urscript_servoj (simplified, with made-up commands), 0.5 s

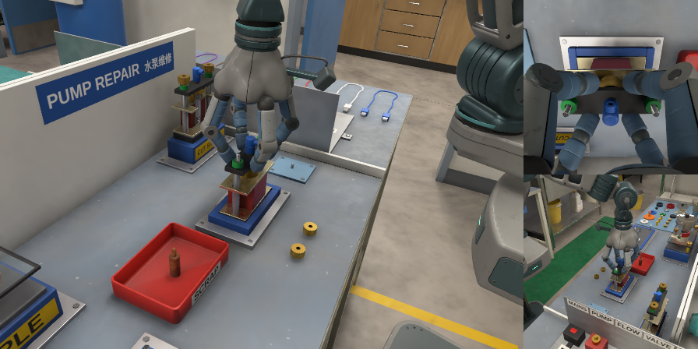R joints 4 -51 21 98 1 62 -11, 496 277 117, 1 -1 -100, 54 84 0, 41, tips 0 -29 157, 30 0 157, 0 31 157, -32 0 157. Torso joints 537. Camera 186 699 408, 47 -70 -54, -80 -60 7
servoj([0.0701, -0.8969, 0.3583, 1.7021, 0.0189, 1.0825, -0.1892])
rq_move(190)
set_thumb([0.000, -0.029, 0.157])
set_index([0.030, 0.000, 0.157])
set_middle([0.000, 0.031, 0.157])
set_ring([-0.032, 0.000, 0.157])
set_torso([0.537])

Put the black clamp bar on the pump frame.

rq_move(148)
set_thumb([0.000, -0.042, 0.158])
set_index([0.043, 0.000, 0.157])
set_middle([0.000, 0.044, 0.157])
set_ring([-0.043, 0.000, 0.157])
